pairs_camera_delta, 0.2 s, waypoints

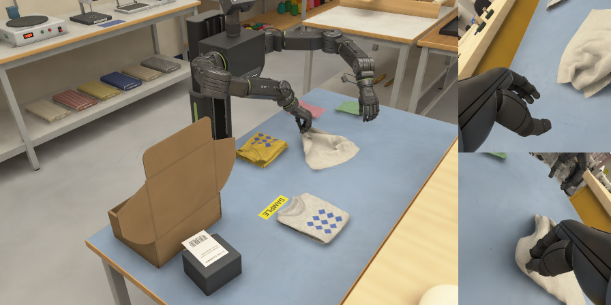R 299 -95 1631, 4 84 55, 100 0 -9, 0, tips 11 36 104, 20 38 104, 4 42 107, -11 38 102, -23 40 92. L 543 -146 1622, 4 84 55, -9 -54 84, 35, tips 13 -16 105, 18 -63 106, 3 -63 105, -11 -64 102, -23 -65 91. Base. Camera 882, -4 -84 -55

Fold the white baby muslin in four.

R: position x=-8 y=+0 z=+0 rotation rx=+0.2 ry=-2.0 rz=-1.0 thumb thumb_x=+4 thumb_y=+20 thumb_z=-9 index index_x=-4 index_y=-10 index_z=-5 middle middle_x=+0 middle_y=-8 middle_z=-4 ring ring_x=+0 ring_y=+0 ring_z=+0 little little_x=+0 little_y=+0 little_z=+0 | L: position x=+0 y=+1 z=+0 rotation rx=+0.1 ry=+0.2 rz=+0.0 grip=+1 thumb thumb_x=+0 thumb_y=+0 thumb_z=+0 index index_x=+0 index_y=+1 index_z=+0 middle middle_x=+0 middle_y=+0 middle_z=+0 ring ring_x=+0 ring_y=+1 ring_z=+0 little little_x=+0 little_y=+0 little_z=+0 | base forward=+1 left=+1 turn_left=+0.0
